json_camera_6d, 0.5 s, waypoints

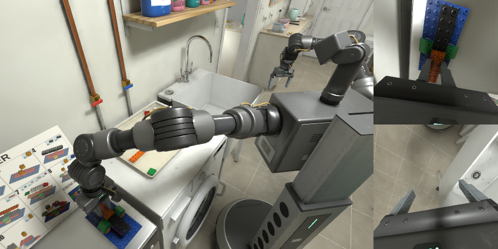R 591 -249 1271, -4 77 63, -99 7 -14, 110. L -289 293 685, -5 77 64, -55 51 -66, 25. Base. Camera 733, 3 -77 -63
{"right": {"position": [0.591, -0.249, 1.271], "rotation": [0.149, 0.630, -0.762, -0.988, 0.066, -0.139], "gripper": 0.110}, "left": {"position": [-0.289, 0.293, 0.685], "rotation": [0.832, 0.386, -0.400, -0.553, 0.511, -0.658], "gripper": 0.025}, "base": [0.000, 0.000, 0.000]}

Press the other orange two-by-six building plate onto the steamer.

{"right": {"position": [0.587, -0.250, 1.269], "rotation": [0.149, 0.631, -0.762, -0.988, 0.068, -0.137], "gripper": 0.110}, "left": {"position": [-0.289, 0.291, 0.683], "rotation": [0.832, 0.377, -0.408, -0.554, 0.512, -0.656], "gripper": 0.040}, "base": [0.000, 0.000, 0.001]}
